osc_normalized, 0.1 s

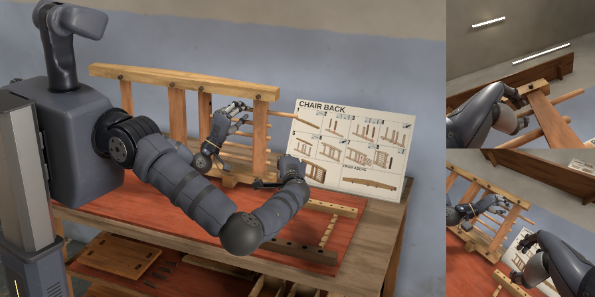R 540 -325 190, 49 50 -72, 62 38 69, 45, tips 15 17 124, 24 77 125, 6 77 125, -10 40 66, -21 40 60. L 663 -88 298, 97 -15 20, 21 6 -97, 21, tips 15 -29 124, 24 -64 126, 6 -65 126, -10 -40 66, -21 -39 59. Base. Camera -703 -1148 1000, 69 58 -43, 64 -77 -1

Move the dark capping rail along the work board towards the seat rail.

[-0.059, -0.062, -0.051, -0.057, 0.111, 0.001, 0.06, 0.000, 0.000, 0.000, 0.000, 0.000, 0.000, 0.000, 0.000, 0.000, 0.000, 0.000, 0.000, 0.000, 0.000, 0.000, 0.000, 0.000, 0.000, 0.000, 0.000, 0.000, 0.57, 0.000, 0.000, 0.000, 0.000, 0.000, 0.000, 0.000, 0.000, 0.000, 0.000, 0.000, 0.000, 0.000, 0.000, 0.000, 0.000, 0.000, 0.000]
